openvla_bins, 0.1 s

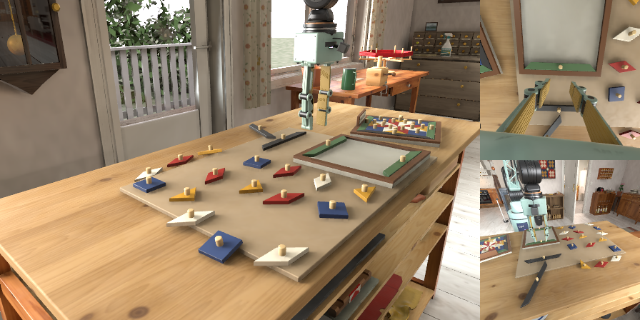R 219 -120 1084, 2 94 34, -74 24 -62, 56. Camera 1198, -2 -94 -35

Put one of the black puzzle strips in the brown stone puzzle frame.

114 125 140 128 138 132 81
